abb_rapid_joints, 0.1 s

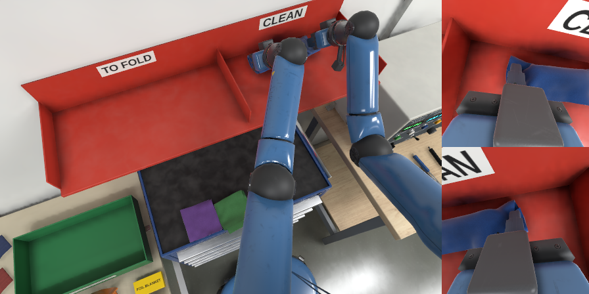R joints 14 51 78 9 -89 -10, 783 -354 354, 66 0 -75, -1 -100 0, 0. L joints -34 68 41 -23 -72 33, 783 -151 356, 69 0 -72, -1 -100 0, 0. Torso joints 844. Base. Camera 244 177 991, 42 -15 -90, -38 -93 -2
T_ROB_R: MoveAbsJ [13.9,51.2,77.7,8.9,-88.6,-10.4], vmax, fine, tool0;
T_ROB_R: g_MoveTo 0.0;
T_ROB_L: MoveAbsJ [-33.5,68.2,40.7,-23.3,-72.0,32.9], vmax, fine, tool0;
T_ROB_L: g_MoveTo 0.0;
Set_torso [844.5];
Set_base [0.0,0.0,0.0];

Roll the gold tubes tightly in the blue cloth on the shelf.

T_ROB_R: MoveAbsJ [13.8,51.8,75.1,8.7,-87.1,-10.6], vmax, fine, tool0;
T_ROB_L: MoveAbsJ [-33.2,70.4,35.6,-23.5,-69.4,33.8], vmax, fine, tool0;
Set_base [0.1,0.0,0.0];
